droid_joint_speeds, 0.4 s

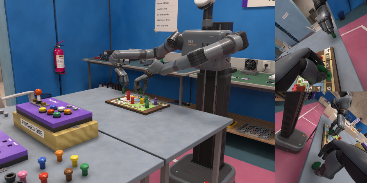R joints -41 54 43 95 104 -99 -99, 203 -585 66, 0 2 -100, 30 95 2, 34, tips 17 21 124, 26 72 125, 6 72 124, -13 40 66. L joints 81 -8 -97 90 38 -50 66, 281 -352 68, 1 -2 -100, -35 94 -2, 13, tips 17 -31 123, 25 -64 124, 6 -58 124, -14 -43 56. Torso joints 643. Base. Camera 1618 742 511, -74 -62 -25, -64 77 0

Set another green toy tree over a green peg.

[0.00, 0.00, 0.00, 0.00, 0.00, 0.00, 0.00, 0.64, 0.000, 0.000, 0.000, 0.000, 0.000, 0.000, 0.000, 0.000, 0.000, 0.000, 0.000, 0.000, -0.01, 0.00, 0.00, 0.00, 0.00, 0.01, 0.00, 1.00, 0.000, 0.010, 0.003, 0.002, -0.004, 0.002, 0.000, -0.007, 0.003, 0.000, 0.000, 0.000, 0.000, 0.000, 0.000, 0.000]
